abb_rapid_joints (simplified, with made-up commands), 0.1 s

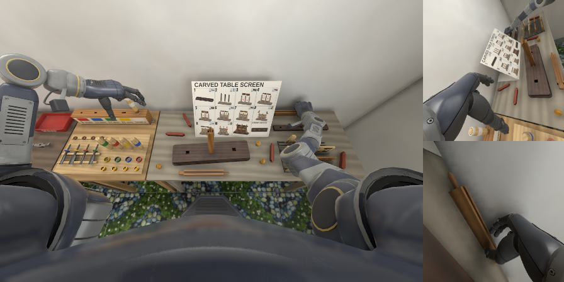R joints 28 45 31 23 61 -24 -128, 662 -536 30, 42 -44 -79, 91 22 36, 33, tips 15 23 124, 24 71 125, 6 72 125, -10 41 66, -21 39 59. L joints 78 67 -64 97 97 -86 -42, 443 308 309, 5 -7 -100, -56 83 -9, 96, tips 15 12 123, 23 -106 124, 6 -106 125, -10 -40 66, -21 -39 59. Torso joints 652. Base. Head 0 62. Camera 98 0 714, 47 0 -88, 0 -100 0
T_ROB_R: MoveAbsJ [27.8,44.9,31.0,23.3,60.6,-24.4,-127.7], v10, fine, tool0;
T_ROB_R: g_MoveTo 33.4;
T_ROB_R: Set_thumb [15.0,23.1,124.1];
T_ROB_R: Set_index [23.9,71.3,125.1];
T_ROB_R: Set_middle [6.0,71.7,125.3];
T_ROB_R: Set_ring [-9.8,40.6,65.6];
T_ROB_R: Set_little [-21.4,38.7,59.1];
T_ROB_L: MoveAbsJ [78.0,66.7,-64.1,96.9,97.3,-85.9,-41.9], v10, fine, tool0;
T_ROB_L: g_MoveTo 96.0;
T_ROB_L: Set_thumb [15.1,12.3,123.0];
T_ROB_L: Set_index [23.2,-105.6,124.3];
T_ROB_L: Set_middle [5.9,-106.2,125.3];
T_ROB_L: Set_ring [-9.9,-40.4,66.3];
T_ROB_L: Set_little [-21.4,-39.1,59.3];
Set_torso [652.1];
Set_base [0.0,0.0,0.0];
Set_head [0.0,62.0];

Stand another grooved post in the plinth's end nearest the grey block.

T_ROB_R: MoveAbsJ [26.1,43.4,29.3,26.4,53.7,-21.3,-117.6], v150, fine, tool0;
T_ROB_R: Set_thumb [15.2,22.9,124.1];
T_ROB_R: Set_index [23.9,71.9,124.9];
T_ROB_R: Set_middle [6.0,71.4,125.3];
T_ROB_R: Set_ring [-9.9,40.6,65.6];
T_ROB_R: Set_little [-20.6,38.7,59.7];
T_ROB_L: Set_thumb [15.1,12.0,123.1];
T_ROB_L: Set_index [23.1,-105.7,124.2];
T_ROB_L: Set_middle [6.0,-106.2,125.3];
T_ROB_L: Set_ring [-10.0,-40.4,66.3];
T_ROB_L: Set_little [-21.2,-39.2,59.3];
Set_base [-0.1,0.0,0.0];
